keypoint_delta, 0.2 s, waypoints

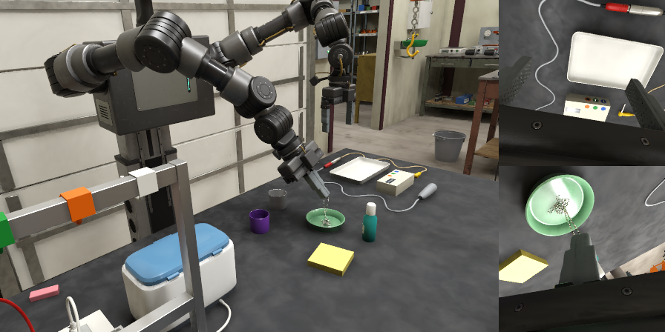R 163 381 789, 56 82 -15, 67 -33 67, 0. L 265 289 1088, 0 100 0, 76 0 64, 110. Camera 469, -2 36 93, 100 5 0

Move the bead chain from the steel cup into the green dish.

R499554501500500500500500500 L500500500
